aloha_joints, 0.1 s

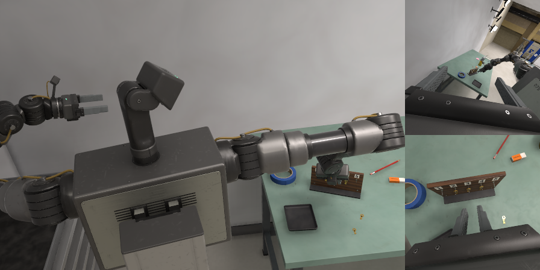R joints 65 100 -109 112 -26 -34 -61, 306 -673 119, 36 -36 -86, -54 -84 12, 22. L joints 69 51 -32 128 -48 18 -70, 442 109 569, 13 -98 -17, -98 -15 16, 110. Torso joints 887. Camera -768 -19 1212, 81 -13 -57, -22 -97 -10
[1.206, 0.884, -0.557, 2.239, -0.838, 0.322, -1.228, 1.00, 1.138, 1.744, -1.899, 1.963, -0.449, -0.596, -1.057, 0.20, 0.887]

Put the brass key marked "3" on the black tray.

[1.205, 0.887, -0.555, 2.242, -0.836, 0.324, -1.226, 1.00, 1.123, 1.668, -1.900, 1.892, -0.497, -0.608, -0.990, 0.20, 0.887]
